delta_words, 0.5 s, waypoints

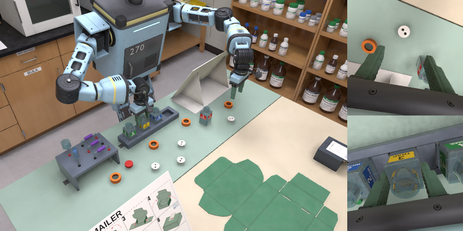R -138 965 1075, 0 100 0, -71 0 -70, 49. L 329 854 1168, 0 100 -1, -63 0 -78, 65. Base. Camera 1044, 1 65 76, 100 -2 0

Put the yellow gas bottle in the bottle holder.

R down 1 tipaway 0 open 14 L right 0 B500500500
